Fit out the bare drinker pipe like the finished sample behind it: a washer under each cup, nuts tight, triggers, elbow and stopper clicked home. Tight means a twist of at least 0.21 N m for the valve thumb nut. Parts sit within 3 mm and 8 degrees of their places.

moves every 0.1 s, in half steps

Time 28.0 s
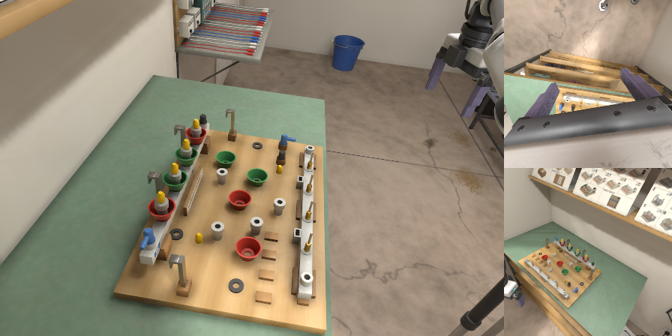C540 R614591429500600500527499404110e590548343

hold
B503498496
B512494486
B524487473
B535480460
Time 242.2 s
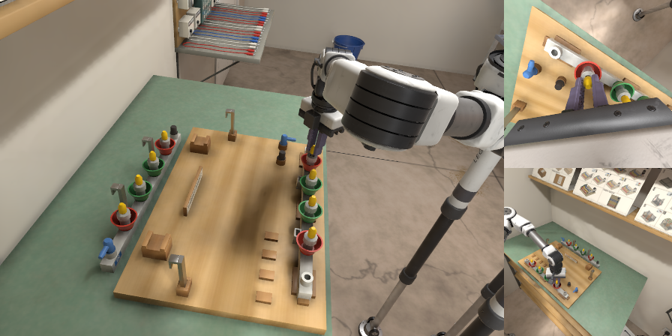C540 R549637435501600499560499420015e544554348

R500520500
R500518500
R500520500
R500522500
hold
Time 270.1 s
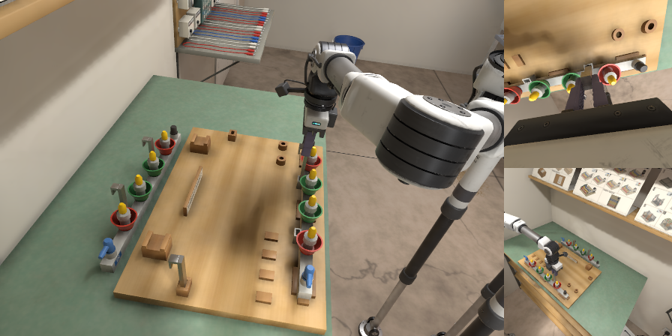C540 R542631425498600501514499599015e552556335

R500536500
R500530500500500500518
R502520500
hold
R500500500
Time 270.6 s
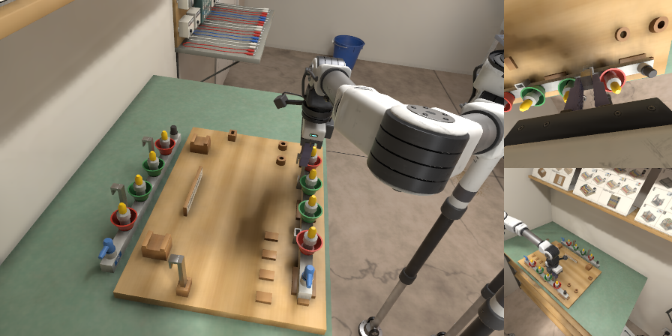C540 R542637425498600501514499599025e551559336

hold
hold
hold
hold
R500474500
R499450496500500500497
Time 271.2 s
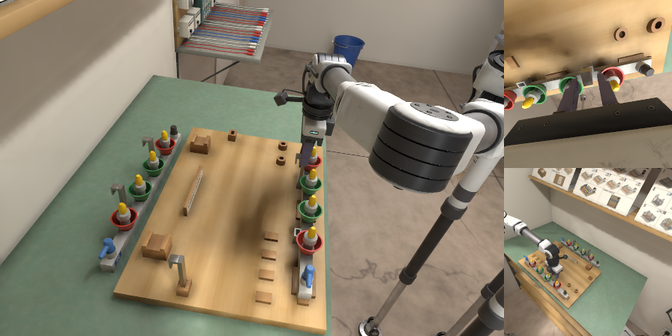C540 R542634425498600501514499599033e551558336

R486450480
R470464464
R451478441
R439488426
R436494419e543516459
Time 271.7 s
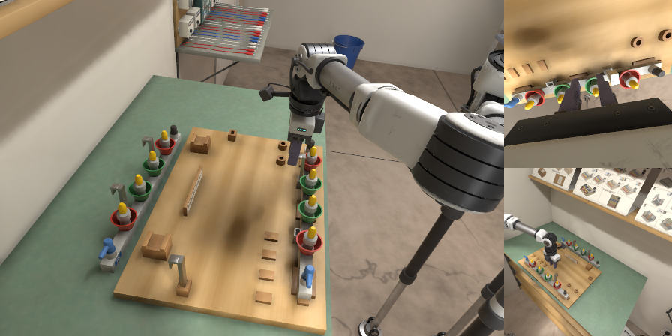C540 R531626411498600501514499599030e561556327

R434498419498500500500e537518464
R434500419
R432500417
R434500417
R434502419500500498500
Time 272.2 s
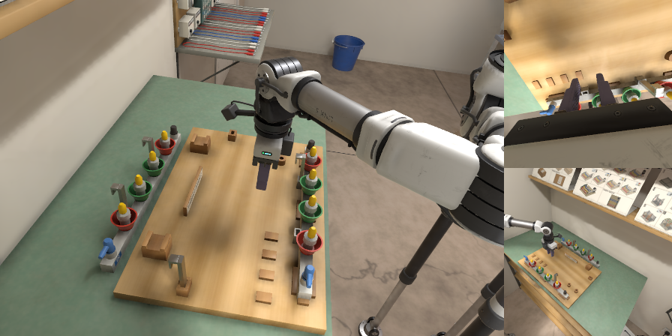C540 R513626390499600501514499599030e570560319

R434502419
R434500419498500500500
R434500419
R433500421
R433502421500500500500
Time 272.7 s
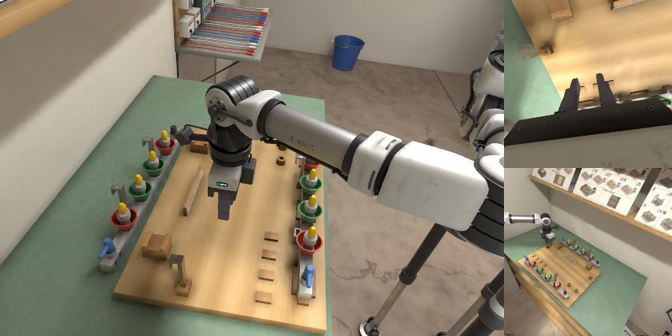C540 R495626368500600501514499599030e571563318

R433502421
R434506419
R435510423498500500500
R446516437
R461520455
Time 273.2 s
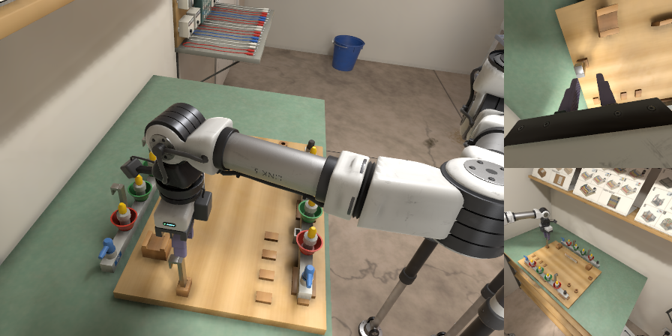C540 R478629349501600501514499599030e565567321

R479516475
hold
hold
hold
hold
hold
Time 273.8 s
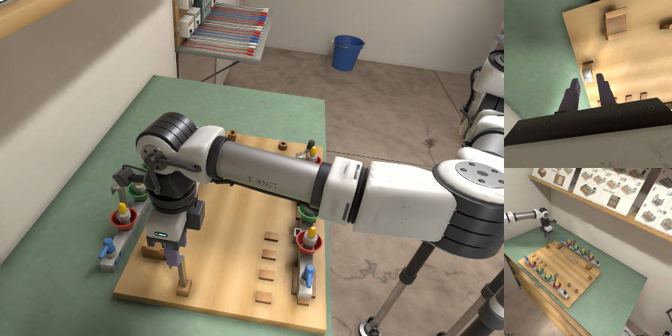C540 R477630347500600501514499599030e564568322

R502508500500506500500
R504516499500512500500
R502526498500510500500
R500530500
R500528502
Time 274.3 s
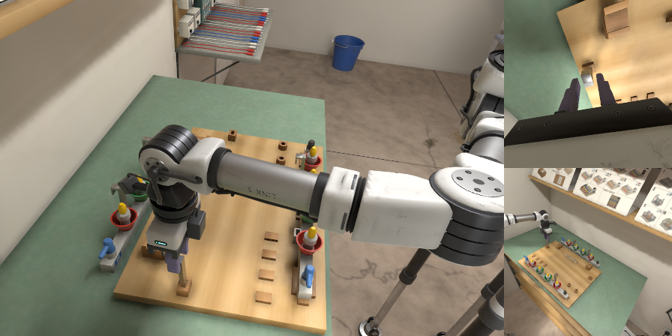C540 R477636347500600501520499598030e564570321

R500520500
R500510500
hold
hold
R500500500500500500478
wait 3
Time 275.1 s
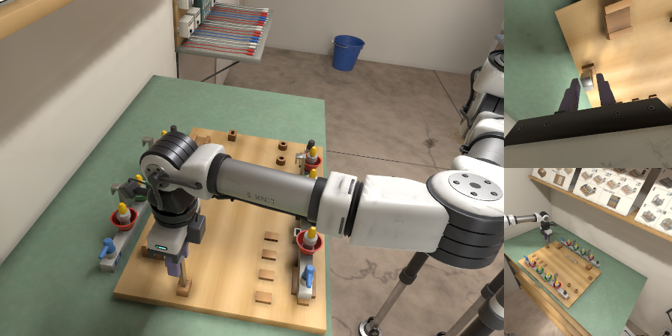C540 R477638347500600500520500598029e564572321

hold
hold
hold
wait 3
R500468500
R502436500
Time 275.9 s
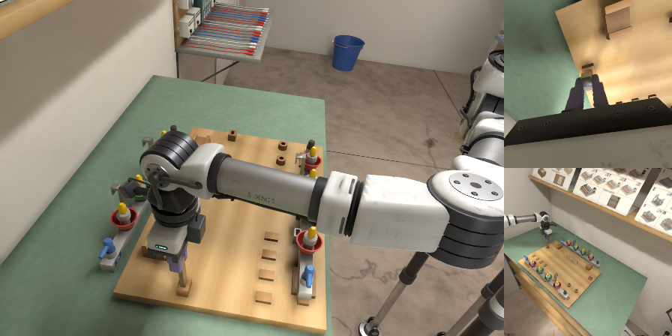C540 R477636347500600501520499598015e564571321

R513420506
R528430516
R554450533500498498500e535474482
R579472548498496498500
R590490554
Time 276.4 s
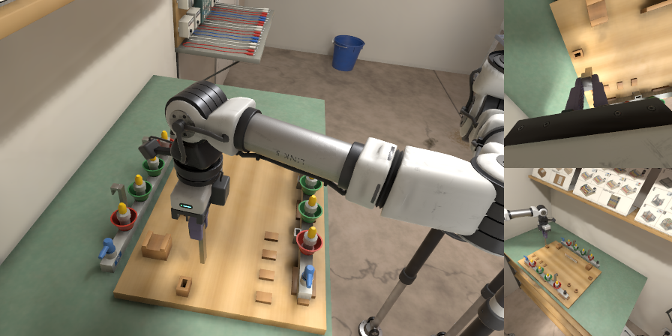C540 R488621354500600500519500598015e571562318

R594500556500498500500
R594508556500498500500
R596512556500496498500
R596514556
R593514558500498498500
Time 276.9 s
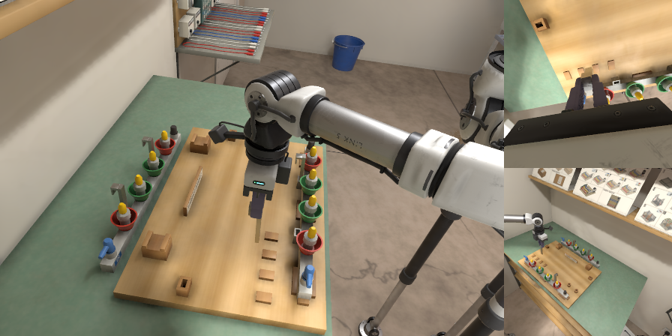C540 R513622368500600499516501599015e584558312

R593516558500498498500
R590520556500496500500
R573526544
R553530531500498498500
R528522518
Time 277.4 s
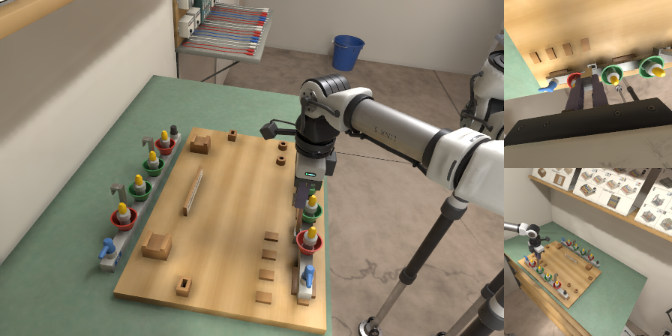C540 R534628380501600498514502599015e589557311

hold
hold
hold
R500506500
R498514500
R500524500
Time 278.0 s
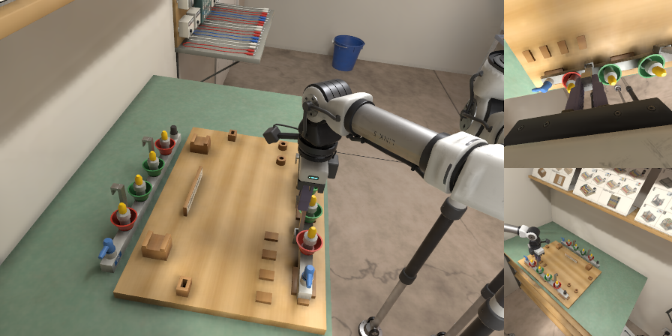C540 R535631381501600498514502599015e588558310

R500528500e494520497
R502532500
R502542500500500500518
R502540500
R502530500
